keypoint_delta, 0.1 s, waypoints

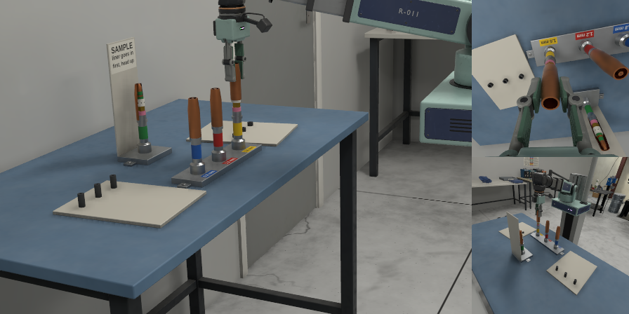R -19 346 1807, 0 100 0, -57 0 -82, 26. Camera 1388, -1 29 96, 100 5 0

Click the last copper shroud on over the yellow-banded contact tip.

R500516500486500479514500521
